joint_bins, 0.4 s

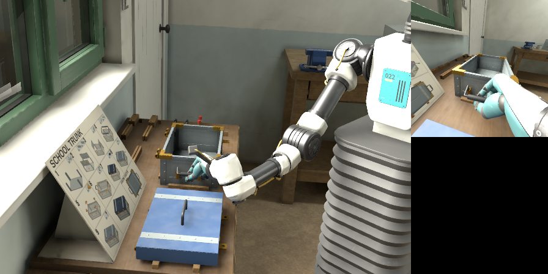R joints 43 0 45 -60 -105 143, 531 -402 83, 18 -60 -78, -75 -59 28, 0, tips 15 41 123, 17 51 124, 6 44 65, -10 38 59, -21 38 55. Torso joints 311. Base. Camera 1439 550 765, -66 -65 -38, -71 70 4

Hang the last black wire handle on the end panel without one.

126 128 131 128 127 126 0 128 128 128 128 128 128 128 128 128 128 128 128 128 128 128 128 128 128 128
